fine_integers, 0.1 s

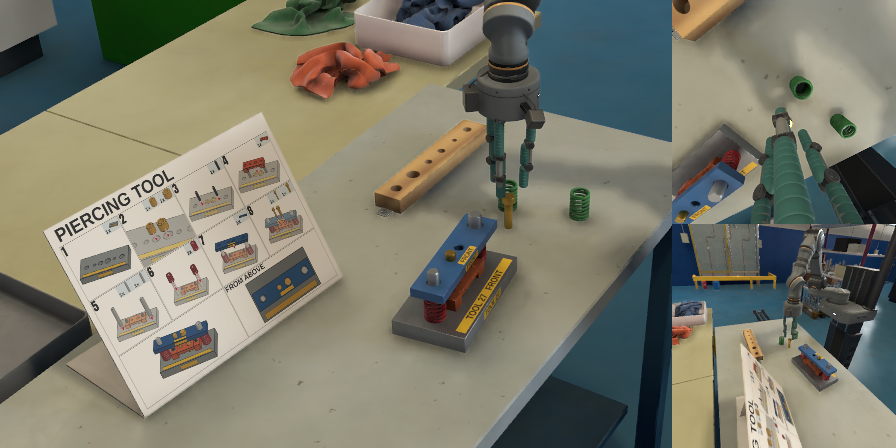R 461 107 94, 1 1 -100, 18 -98 0, 42. Base. Camera -315 1513 1081, 53 -65 -55, -80 -59 -8
46082,10709,9438,-31240,-2846,-94,4200,0,0,0

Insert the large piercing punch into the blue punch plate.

46030,10711,9084,-31240,-2844,-98,4254,0,-13,0
